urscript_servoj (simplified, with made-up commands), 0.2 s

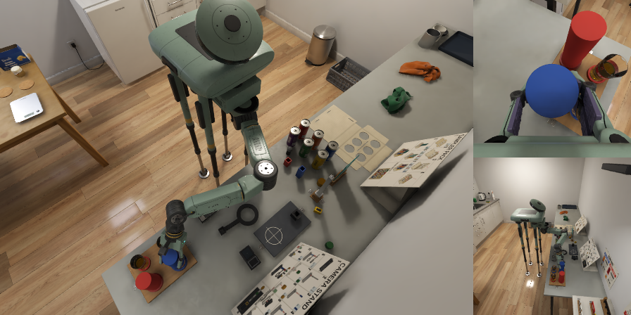R joints 22 100 87 88 108 71 -54, 525 -634 139, 29 -49 -82, -86 -50 0, 58. Torso joints 614. Base. Camera 792 -505 1167, -39 31 -87, 64 77 -1
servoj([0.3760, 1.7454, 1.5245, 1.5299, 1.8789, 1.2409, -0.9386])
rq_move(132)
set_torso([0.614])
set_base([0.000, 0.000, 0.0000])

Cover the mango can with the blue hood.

servoj([0.3717, 1.7282, 1.5413, 1.5407, 1.8988, 1.2254, -0.9511])
rq_move(135)
set_base([0.000, 0.000, 0.0001])
